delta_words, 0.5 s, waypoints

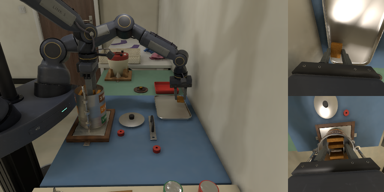R -210 318 688, -1 100 0, 3 0 -100, 61. L 204 455 893, 10 99 9, -99 9 11, 36. Base. Camera 502, 1 45 89, 100 -1 0

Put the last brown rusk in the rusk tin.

R right 36 up 52 near 8 tipaway 6 ccw 17 tipright 8 L left 81 up 77 near 48 tipnear 10 ccw 23 tipleft 15 close 2 B500500500
